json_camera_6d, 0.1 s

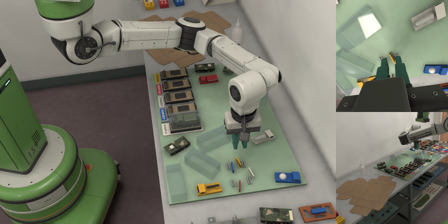R 218 94 1075, 7 70 71, 99 -10 0, 17. Base. Camera 935, -8 -70 -71
{"arm": {"position": [0.218, 0.094, 1.075], "rotation": [-0.071, -0.710, 0.701, 0.995, -0.101, -0.001], "gripper": 0.017}, "base": [0.000, 0.000, 0.000]}

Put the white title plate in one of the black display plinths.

{"arm": {"position": [0.241, 0.139, 1.057], "rotation": [-0.228, -0.681, 0.696, 0.970, -0.217, 0.106], "gripper": 0.017}, "base": [0.000, 0.000, 0.000]}
